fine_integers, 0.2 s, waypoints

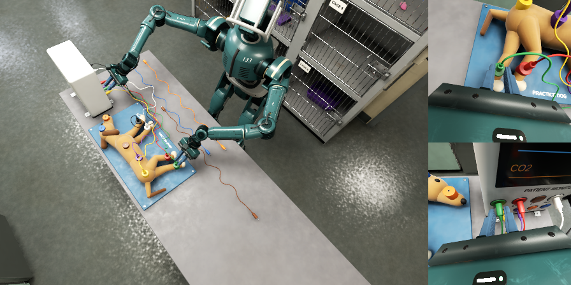R 635 -477 147, 67 -32 -68, -15 -94 30, 20. L 671 104 82, 69 -14 -71, -20 -98 -1, 20. Base. Camera 974 510 1266, -38 -26 -89, -66 75 7
63493,-47685,14664,26020,-386,10410,1965,67065,10450,8248,28231,-2926,11672,1962,0,0,0

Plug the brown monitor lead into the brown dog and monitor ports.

61463,-46641,16713,25860,-1135,10386,1965,64474,11777,10802,28596,-3795,11193,1962,1,2,1
